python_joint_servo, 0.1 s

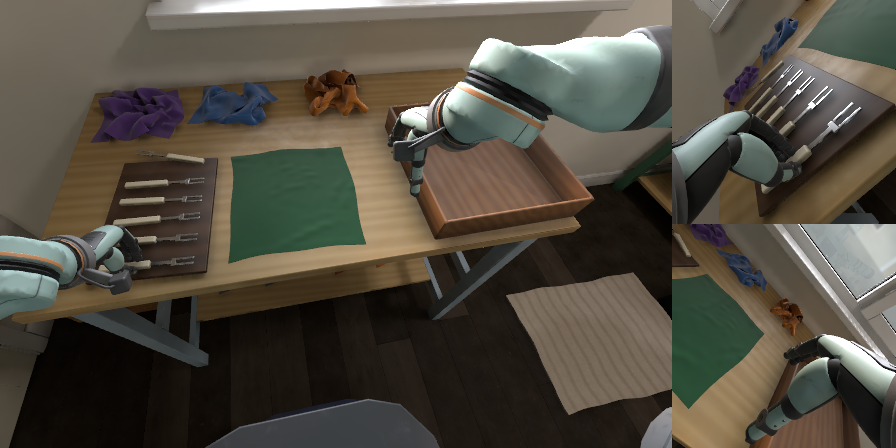R joints 111 81 -89 134 -140 83 -119, 488 -187 170, 0 0 -100, 100 0 0, 81, tips 13 -10 103, 18 89 104, 3 90 105. L joints 37 72 -36 132 61 -88 92, 468 255 22, 0 0 -100, -100 0 0, 8, tips 13 -28 104, 18 -48 105, 3 -50 105. Torso joints 152. Base. Camera 201 -15 488, 52 -14 -84, -18 -98 5
right.servo_j([1.939, 1.414, -1.553, 2.337, -2.440, 1.454, -2.073])
right.gripper.move(0.081)
right.move_thumb(0.013, -0.010, 0.103)
right.move_index(0.018, 0.089, 0.104)
right.move_middle(0.003, 0.090, 0.105)
left.servo_j([0.649, 1.265, -0.631, 2.311, 1.070, -1.532, 1.607])
left.gripper.move(0.008)
left.move_thumb(0.013, -0.028, 0.104)
left.move_index(0.018, -0.048, 0.105)
left.move_middle(0.003, -0.050, 0.105)
torso.move(0.152)
base.move(0.000, 0.000, 0.000)

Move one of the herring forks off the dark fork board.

left.servo_j([0.653, 1.266, -0.630, 2.315, 1.077, -1.538, 1.611])
left.gripper.move(0.000)
left.move_thumb(0.015, -0.048, 0.096)
left.move_index(0.017, -0.034, 0.099)
left.move_middle(0.003, -0.042, 0.102)
